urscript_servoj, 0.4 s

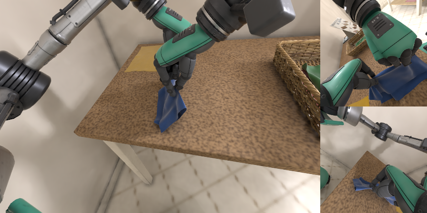R joints 125 24 -87 100 121 -59 -25, 454 110 898, -2 7 -100, -14 99 7, 0, tips 6 45 123, 17 49 125, 6 45 63, -10 43 56, -22 42 51. L joints 109 47 -66 93 108 -84 -34, 567 130 898, -1 6 -100, -15 99 6, 0, tips 15 -41 126, 16 -55 127, 6 -45 63, -10 -43 56, -22 -42 51. Torso joints 83. Base. Head 22 28. Camera 242 34 1097, 59 33 -73, 35 -93 -14
servoj([2.1859, 0.4212, -1.5182, 1.7384, 2.1046, -1.0235, -0.4383]) # right
rq_move(255) # right
set_thumb([0.006, 0.045, 0.123]) # right
set_index([0.017, 0.049, 0.125]) # right
set_middle([0.006, 0.045, 0.063]) # right
set_ring([-0.010, 0.043, 0.056]) # right
set_little([-0.022, 0.042, 0.051]) # right
servoj([1.8953, 0.8238, -1.1474, 1.6165, 1.8913, -1.4745, -0.5864]) # left
rq_move(255) # left
set_thumb([0.015, -0.041, 0.126]) # left
set_index([0.016, -0.055, 0.127]) # left
set_middle([0.006, -0.045, 0.063]) # left
set_ring([-0.010, -0.043, 0.056]) # left
set_little([-0.022, -0.042, 0.051]) # left
set_torso([0.083])
set_base([0.000, 0.000, 0.0000])
set_head([0.3857, 0.4880])

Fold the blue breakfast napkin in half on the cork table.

servoj([2.1825, 0.4320, -1.5175, 1.7457, 2.1047, -1.0280, -0.4424]) # right
set_thumb([0.017, 0.054, 0.119]) # right
set_index([0.019, 0.036, 0.120]) # right
set_little([-0.021, 0.042, 0.051]) # right
servoj([1.8986, 0.8103, -1.1512, 1.6104, 1.8852, -1.4777, -0.5800]) # left
set_thumb([0.016, -0.058, 0.120]) # left
set_index([0.019, -0.037, 0.119]) # left
set_middle([0.007, -0.045, 0.063]) # left
set_ring([-0.010, -0.043, 0.055]) # left
set_little([-0.021, -0.041, 0.051]) # left
set_base([0.000, 0.000, 0.0001])
set_head([0.3846, 0.4879])
